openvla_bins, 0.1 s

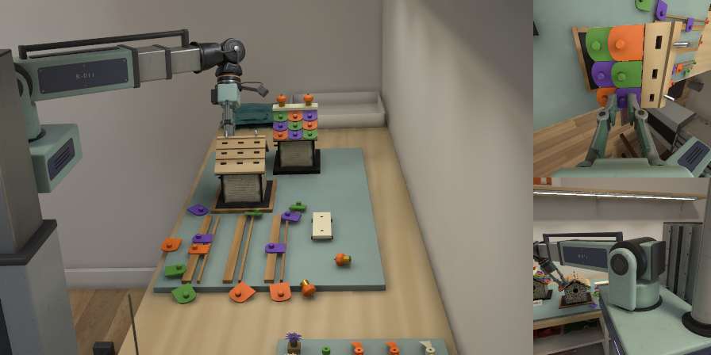R -99 -110 1863, 1 99 -14, -9 -14 -99, 17. Base. Camera 730, -5 -93 -36

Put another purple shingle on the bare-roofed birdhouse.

128 122 129 128 128 128 69 128 128 128
